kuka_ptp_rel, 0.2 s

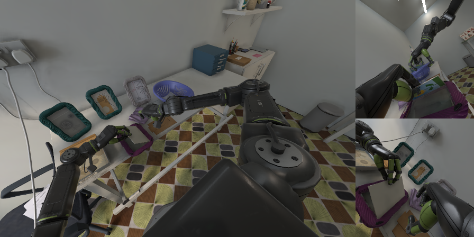R joints 73 64 -91 117 33 -36 55, 510 -193 100, 26 12 -96, 87 41 29, 34, tips 15 13 110, 15 80 111, 6 44 75, -10 40 66, -21 39 60. L joints 36 10 -33 67 109 -57 -79, 521 -75 77, 7 -76 -65, -14 63 -76, 0, tips 15 -39 124, 24 -50 126, 6 -52 124, -10 -43 56, -22 -42 51. Torso joints 399. Base. Camera 85 -52 578, 53 -43 -73, -63 -78 0

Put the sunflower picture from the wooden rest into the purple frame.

R: GRIP(33.9)
L: PTP_REL {A1 0.66, A2 0.78, A3 -1.45, A4 -0.32, A5 -2.10, A6 0.12, A7 1.31}
